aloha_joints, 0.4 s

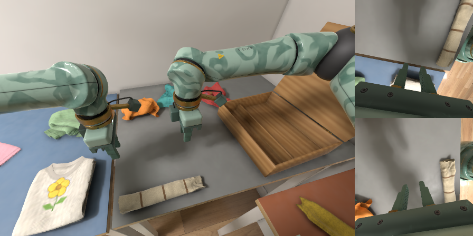R joints 115 33 -102 113 -111 98 139, 455 -113 105, -3 0 -100, -100 1 3, 27. L joints 112 31 -98 113 130 -102 22, 449 98 105, -3 0 -100, -100 0 3, 28. Torso joints 222. Base. Head -14 46. Camera 196 -20 457, 68 -17 -72, -25 -97 0
[1.961, 0.537, -1.706, 1.967, 2.260, -1.780, 0.391, 0.25, 2.016, 0.573, -1.774, 1.973, -1.937, 1.712, 2.426, 0.24, 0.222, 0.000, 0.000, 0.000, -0.251, 0.798]

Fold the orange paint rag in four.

[1.930, 0.465, -1.678, 1.688, 2.250, -1.827, 0.215, 0.28, 2.010, 0.471, -1.787, 1.694, -1.925, 1.711, 2.250, 0.27, 0.222, 0.000, 0.000, 0.000, -0.248, 0.799]
